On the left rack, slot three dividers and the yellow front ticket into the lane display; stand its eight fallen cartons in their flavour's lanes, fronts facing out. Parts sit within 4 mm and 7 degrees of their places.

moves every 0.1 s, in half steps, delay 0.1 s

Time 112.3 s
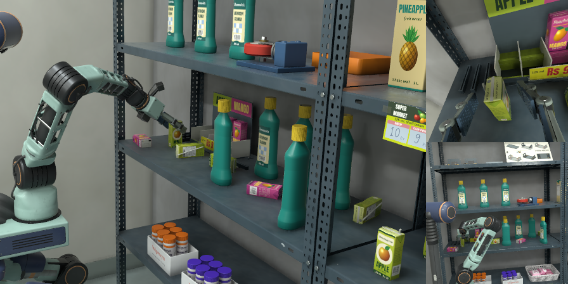C515 R469611737552559562575503434076e411561607

R504498498504462500500
R506498498504462500500
R504498498506462500500
R504498498506464500500
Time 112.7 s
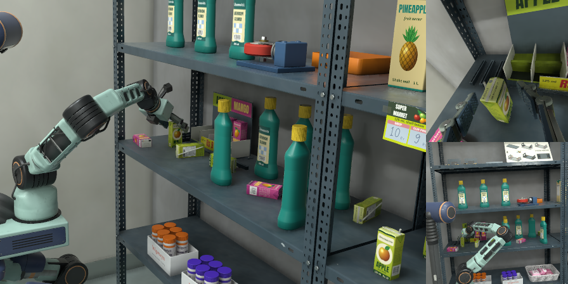C515 R470610737528556578592506462076e427584597

R504498498506464498500
R504500500506462498500
R504500498506464498500
R504498498506464498500e547580528
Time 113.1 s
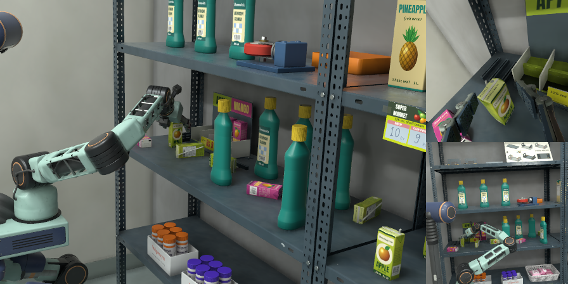C515 R471610736508552585599507486076e439605598

R504496498506464498500
R504500498506464498500
R502498498506464498500
R504498498508464498500
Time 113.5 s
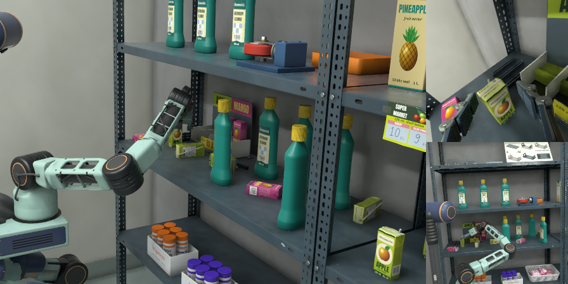C515 R471609736485548586599506514076e448618607

R504498498508464498500e531538556
R504498498508464498500
R504498498506466496500
R504498498506472496500
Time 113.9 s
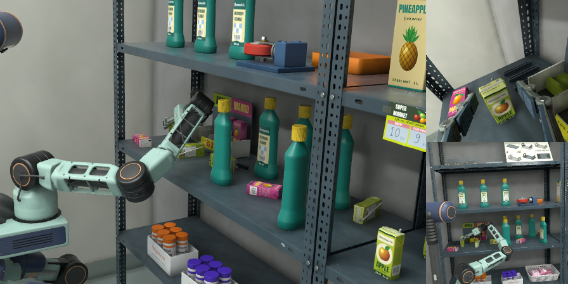C515 R472608735462543582591503541076e454624619

R502498500506478498500
R502500500504484500500
R500500500502492500500
hold
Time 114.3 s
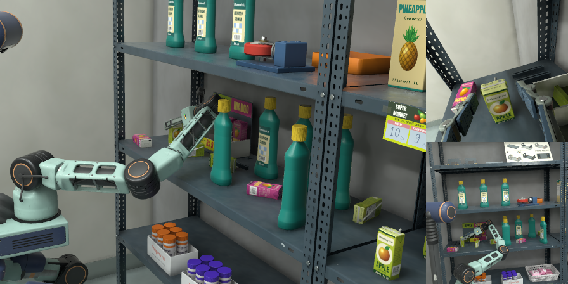C515 R473608735450541577584500554076e456624625

hold
hold
R498498500
R496496502500498500500
hold
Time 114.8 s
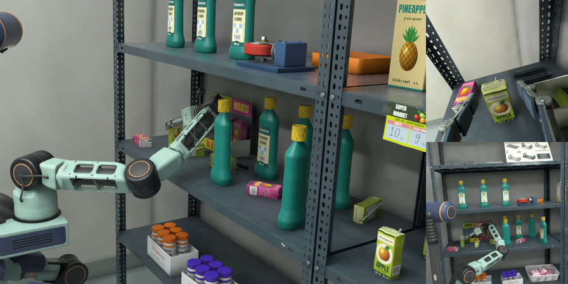C515 R473607735450540577584500554076e456624625

hold
hold
R500500500500500500468
hold
hold
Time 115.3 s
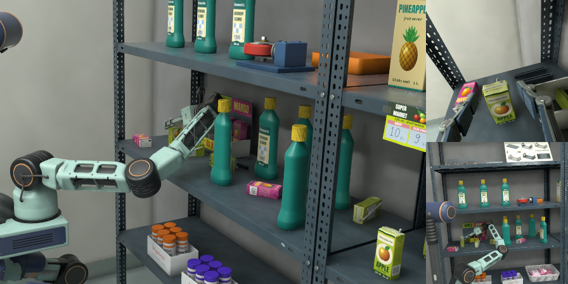C515 R472607735450540576583500555074e456624625

hold
hold
hold
hold
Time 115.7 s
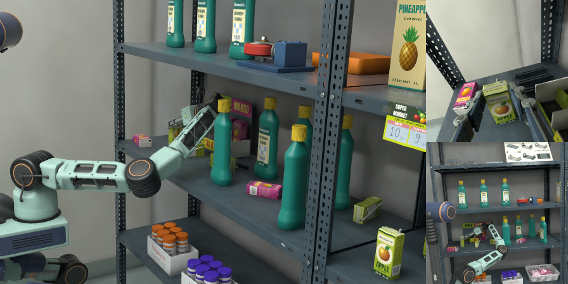C515 R472607735450540576583500555046e456624625

hold
R500488500500502500500
R502478500500506498500
R504470500500514498500
R508472500500520500500e491490474
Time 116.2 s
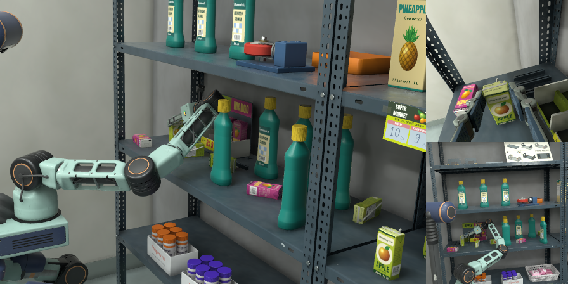C515 R473603735456541580587499549046e455621623

R512472501500528498500e486492461
R514472503502532498500
R514472503502534498500
R516476503502536498500
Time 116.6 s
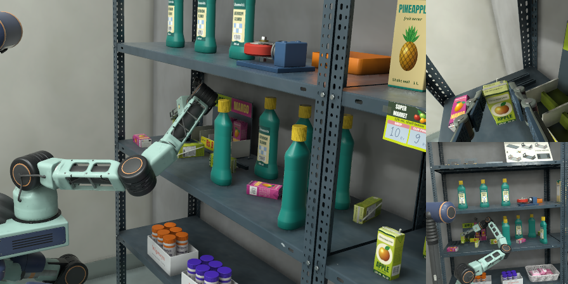C515 R476597736477541588596498527046e451618615

R516476501502536496500
R516476501502536496500
R516476501502536498500
R514476501502536498500e466452462
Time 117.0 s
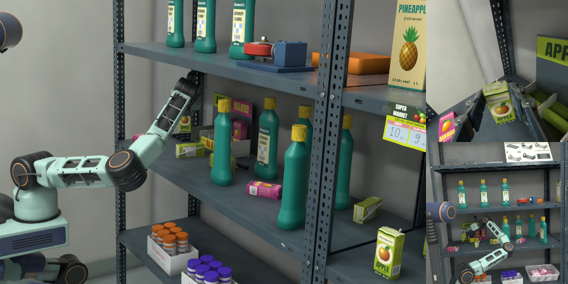C515 R479593737499540591600496503046e445610604

R514476501502536498500
R514478503502536496500
R518480501502536496500
R518480501502536498500
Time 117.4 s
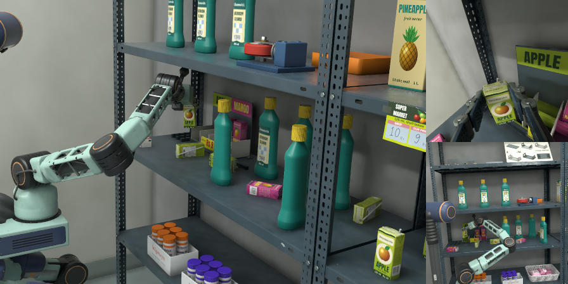C515 R482589737525539589597493475046e435594598

R520484501502536498500
R520488501502536498500e429398513
R524492501502534498500e423394528
R526492501502536498500e414386548
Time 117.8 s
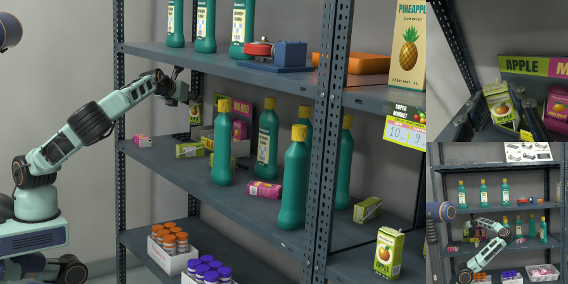C515 R488586738551537577585492447046e420572601

R526494501500536498500e409388568
R530496501500536500500
R538500500502536502500
R546504496506534504500
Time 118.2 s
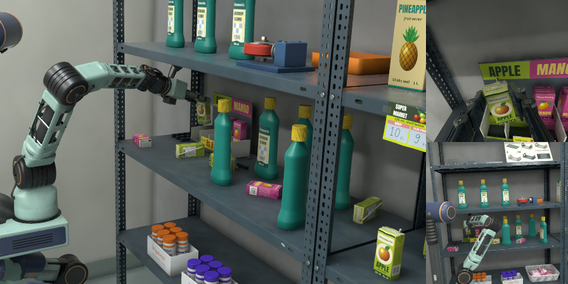C515 R494586738568537563570492429046e402551618

R548516496506530508500
R544524500504524510500
R532524502502516510500
R520520501502510508500
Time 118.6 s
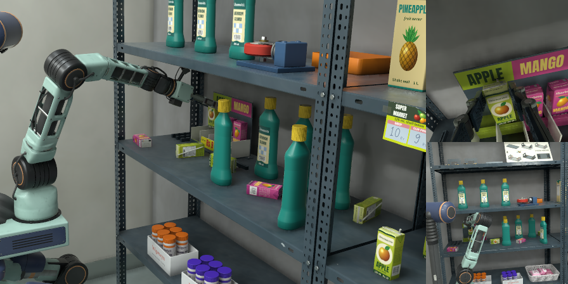C515 R504590738576540551557498418046e403547629

hold
R502504500500502500500
hold
hold
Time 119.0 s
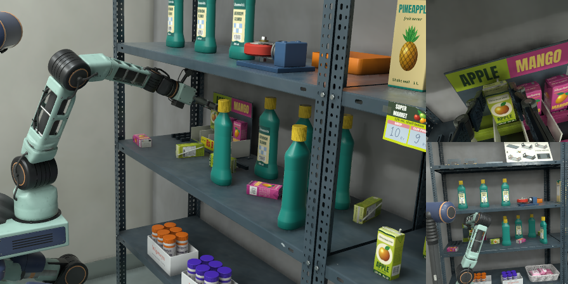C515 R505592738577541549554500416046e404548630

R508500508496500498500
R513500515494500494500
R513504517494502494500
R510508510494502496500
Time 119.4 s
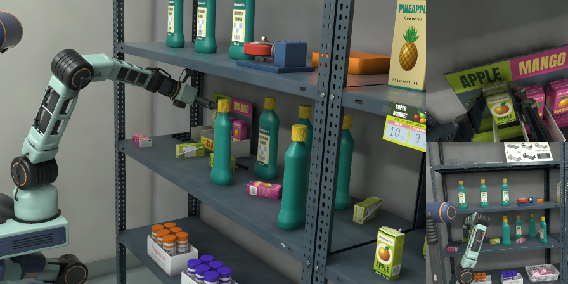C515 R507592740579540547554494416046e406548633

R506518506
R502526500
R500526500
R498524502
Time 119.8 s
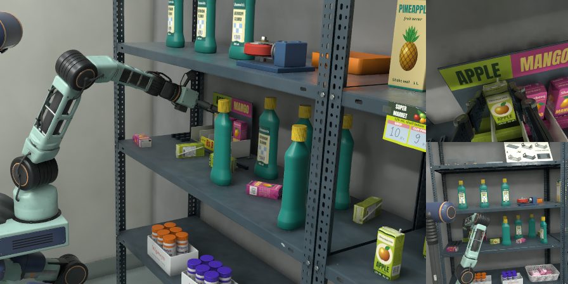C515 R508597741579540547554493416046e408549635

R500520500
R500516498
R500508500
R500502500500500500504
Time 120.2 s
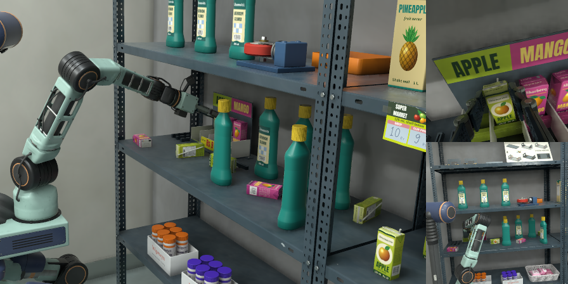C515 R508600741579540547554493416046e410549634

hold
hold
hold
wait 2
R498484500
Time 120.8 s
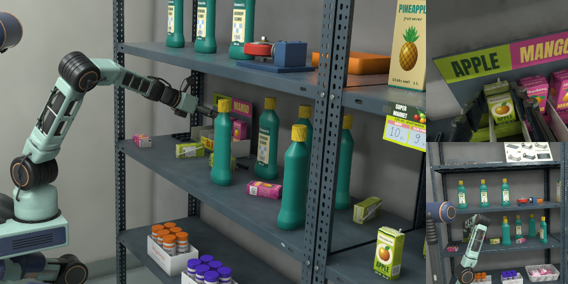C515 R508600741579540547553493416050e410549634

R494468498
R488464495498498498500
R484472493494496498500
R476480493488492493500
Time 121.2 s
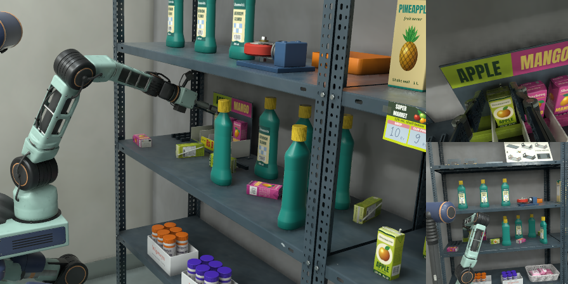C515 R506595740579540547554492416050e404547635

R473488489482486489500
R475496485477482487500
R481500485473482487500
R483506485471480487500
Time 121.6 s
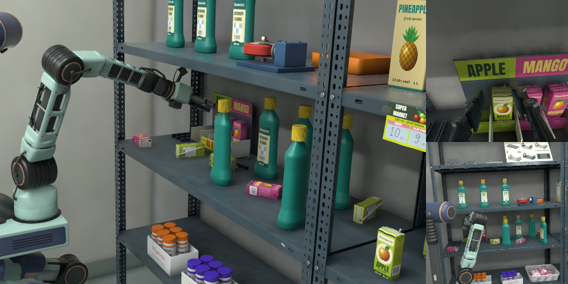C515 R501592737577541550562476425050e397544632

R485506485471480487500
R487506483471480487500e512512463
R487508485471480487500e518516461
R491508484471480487500
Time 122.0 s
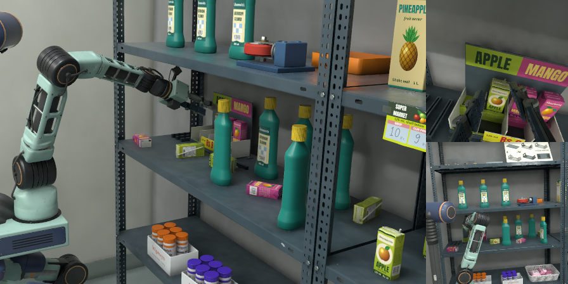C515 R497594734573545552568452445050e398547625

R491508486471480485500
R491508484473480487500
R489508483471480487500
R489510483471480487500
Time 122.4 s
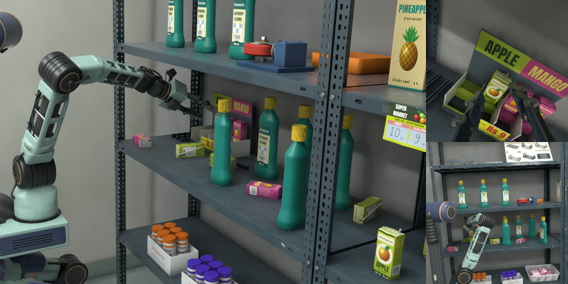C515 R495596730570549553569435468050e401550618

R489510485471480485500
R491508484471480485500
R491508484471480487500
R491508486473480487500
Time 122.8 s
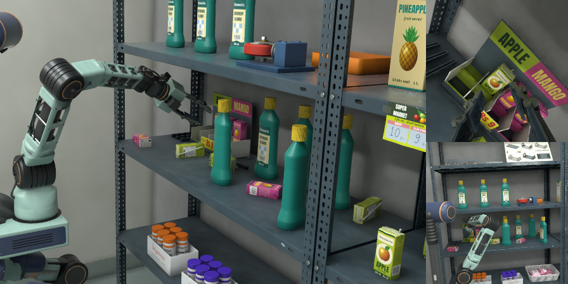C515 R493597727568552552565424491050e404554612

R491508484473480487500
R489508483471480487500
R489510483471480487500
R489508485473480487500
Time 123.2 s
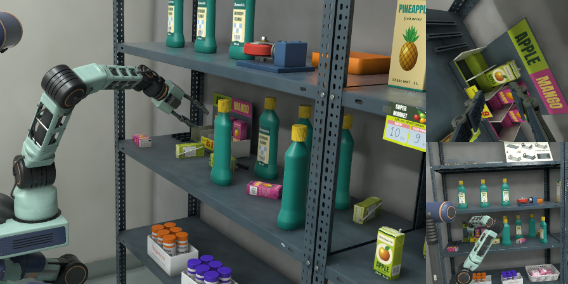C515 R491599723565556551556419518050e406557608

R491508486473480487503
R491508484471480487500
R489508483471478487500
R489508485471478487500e513516487
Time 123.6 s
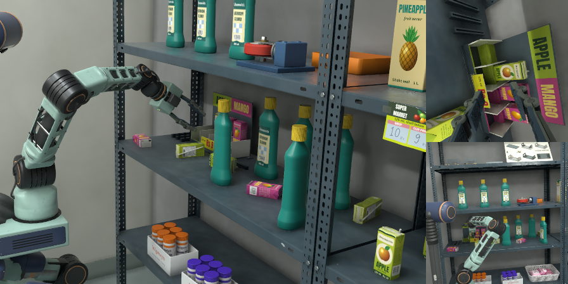C515 R488601720564560549543420543053e407560605

R491508486471480487500
R489506485471480487500
R489506483473480489500
R491508484473480489500
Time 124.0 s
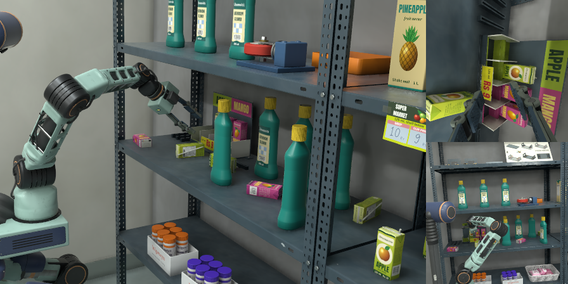C515 R486602717562564545526429565053e409562603

R491508486471478489500
R491506486471478489500
R491506484471480489500
R491506484471480489500
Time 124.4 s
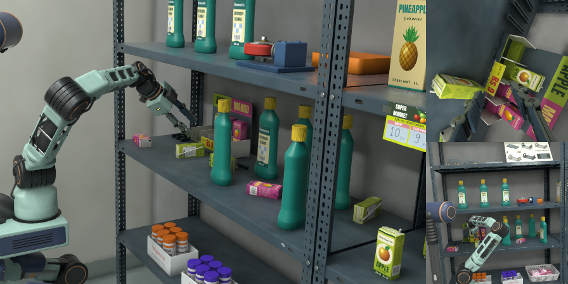C515 R484604713561568541508443582053e409563602

R491504486473480489500
R491504486473478489500
R491506484471478489500
R491506484471478489500
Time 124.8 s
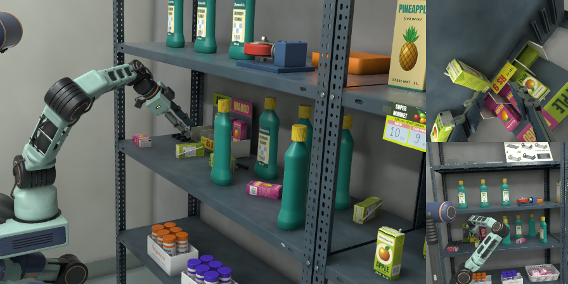C515 R482605710561571536489462592053e409564601

R491506486471480489500
R491506486471480489500
R491504486471478489500
R493504486474482491500
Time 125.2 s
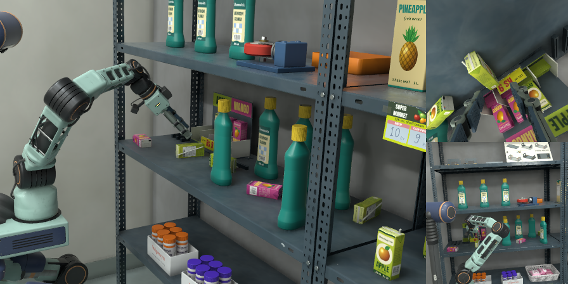C515 R479606706562573529469488594053e409564601

R492504490480484493500
R494502494484488495500
R496502494490492498500
R498502498494496498500
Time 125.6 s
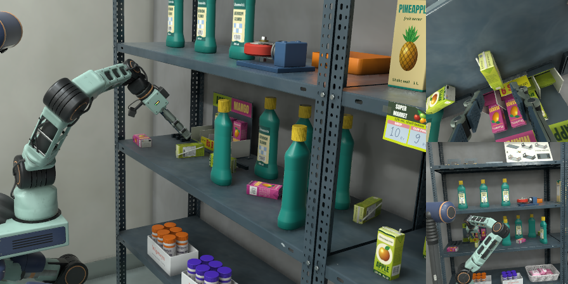C515 R478607704563573527461500592053e409564601

hold
hold
hold
R502512500500500502500
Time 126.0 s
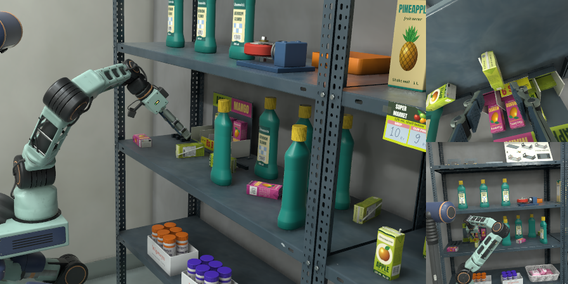C515 R478607704563573526460502591053e409563601

R502526500498500506500
R504538502498498508500
R504544502498496508500
R504548500498496508500
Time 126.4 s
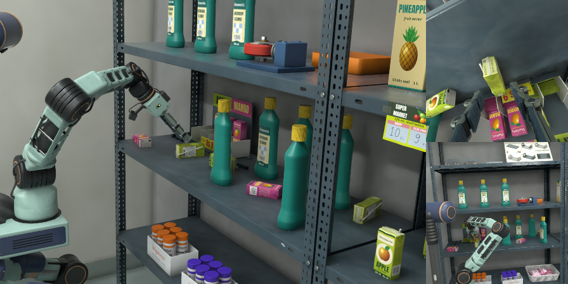C515 R479615704559577526458501591053e411565602

R502544502498498506500
R502536502498498506500
R502524500498498504500
R502512500498500502500
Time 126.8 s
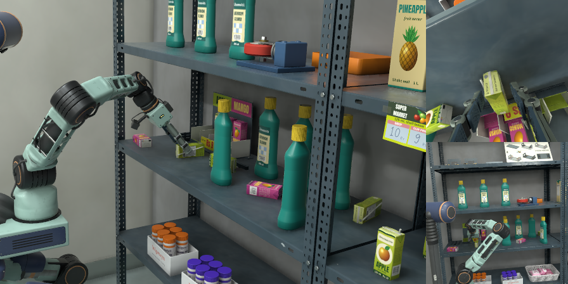C515 R479622704555579525457501590053e414566602

hold
hold
R500498500500500500477
hold
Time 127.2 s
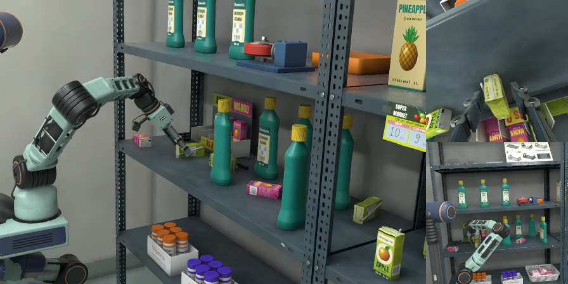C515 R480623704555580525457502590053e414566603

hold
hold
hold
hold
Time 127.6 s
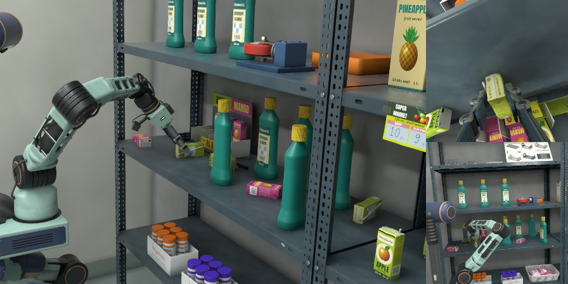C515 R480622704555580525457502590033e414566603

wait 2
R500490500502502500500
R500480500504504500500
R502476500510510500500
R502480500516518499500
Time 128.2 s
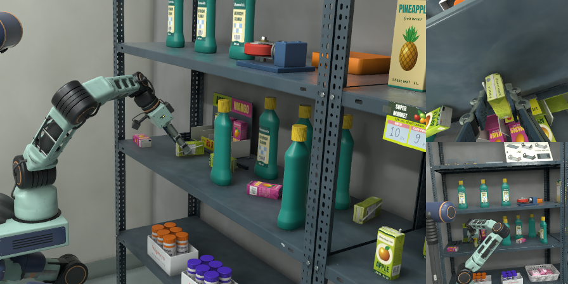C515 R480620704556579525459500591033e413565603

R502484502522524499500
R502488502524526499500e486494495
R504494502526528497500e486494495
R502496504526528497500
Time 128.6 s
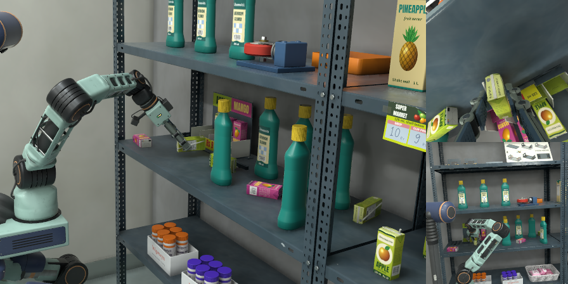C515 R480617705562574527479482596033e410564602

R502496502526526499500
R502496502528526499500
R502498502528526499500
R502498502528526499500
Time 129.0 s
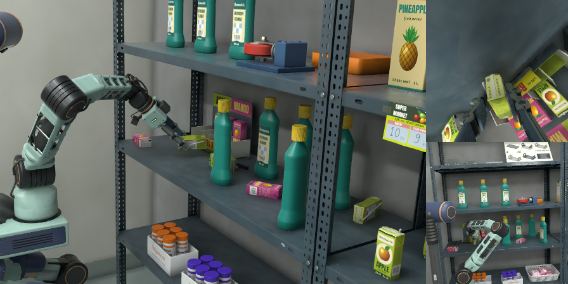C515 R481617706568568529498462593033e406561602

R504498502528526497500
R504498502528526497500
R502500502530524499500
R502498502530524499500
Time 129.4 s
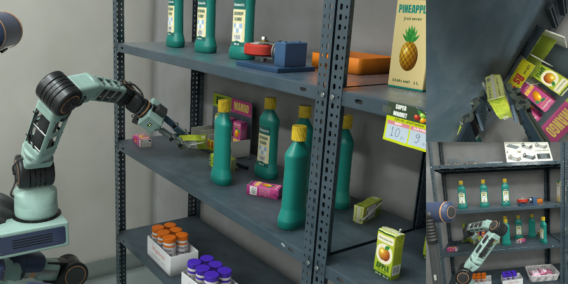C515 R482616706574561529513446583033e403559603

R502498502530524497500
R502500504530524497500
R504500502530524497500
R502498502530524497500
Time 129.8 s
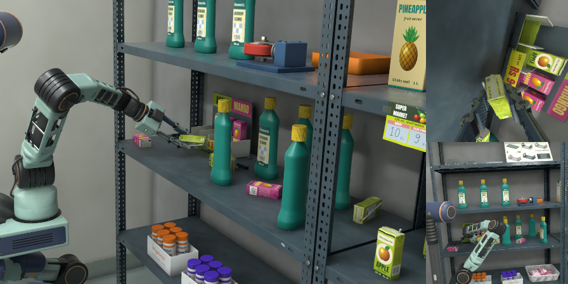C515 R482616706580554528526428565033e403557605

R502498502530524497500
R502500502530524497500
R504498502530524499500
R502496502530524501500
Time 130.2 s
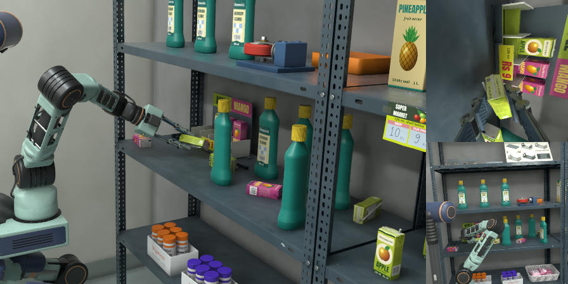C515 R483616707586546524534416542033e405556609

R502496500530526503500
R502494502530526503500
R502492504528524505500
R504492502528524505500
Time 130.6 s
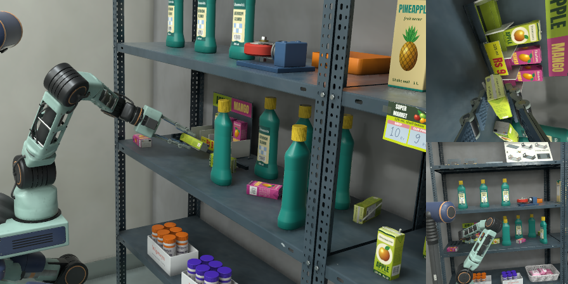C515 R483615707588544516542410511033e407555614

R504492500528526505500e501488530
R502494502528526503500
R502492502528526503500
R502494500528526503500
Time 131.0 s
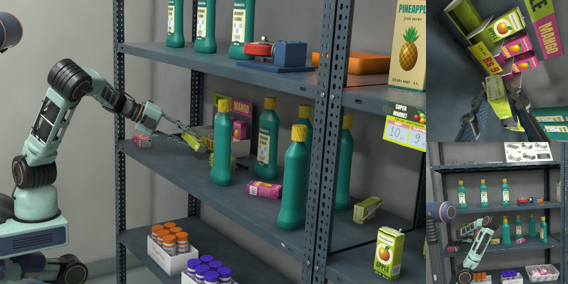C515 R484614708589544509545412487033e407552620

R502492502528524503500
R502494502528524501500
R502492502528526501500
R502492502528526501500
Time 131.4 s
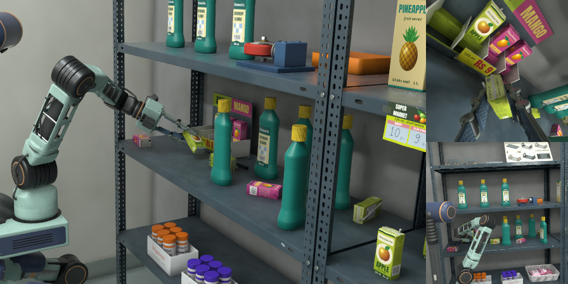C515 R485612708589545500541419457033e408551626

R502492502528526501500
R502494502528526501500
R502494502528526499500
R504492500528526499500
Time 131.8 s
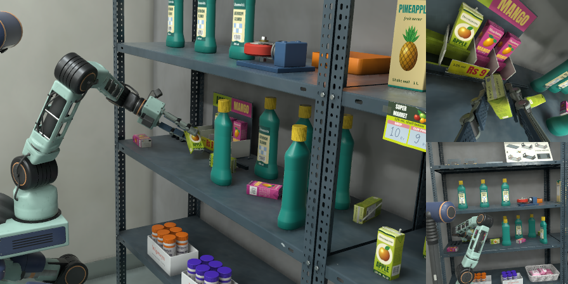C515 R485610708588546492530432433033e408549632

R502492500528526499500
R502492502526526499500
R502494502526528499500
R502494502526528499500
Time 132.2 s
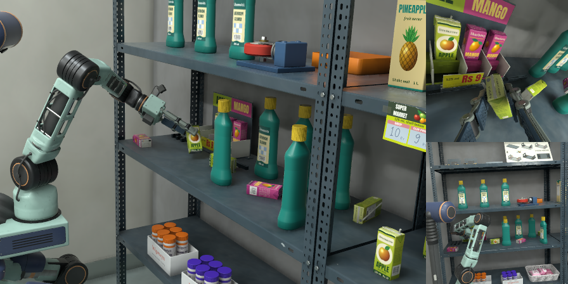C515 R486609709586549484514447416033e409548637

R502494502526528499500
R502496502526526497500
R502496502526526497500e513506519
R502494502526528497500
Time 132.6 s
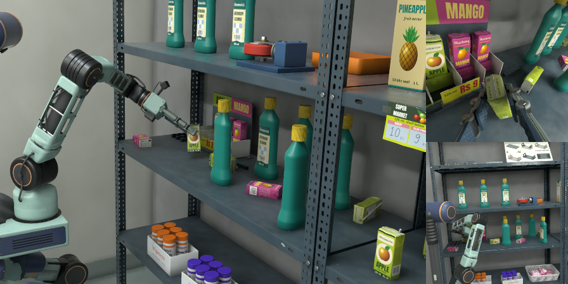C515 R486608709583551477497463407033e411549642

R502496502526530497500
R502498502524528497500
R502502500524528497500
R502504500524528497500
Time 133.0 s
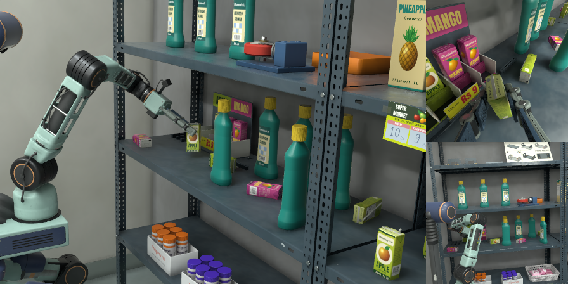C515 R487607709577555469473484405033e413550647

R500508502522526497500e521512517
R502512502518524499500
R502516502514518499500
R500514500510512498500
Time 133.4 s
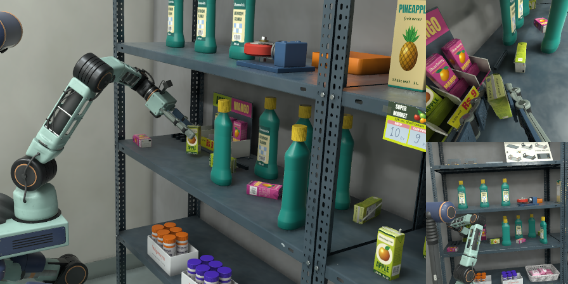C515 R487610710572559464457498410033e417552650

R498512500
R500514500
hold
R500508500
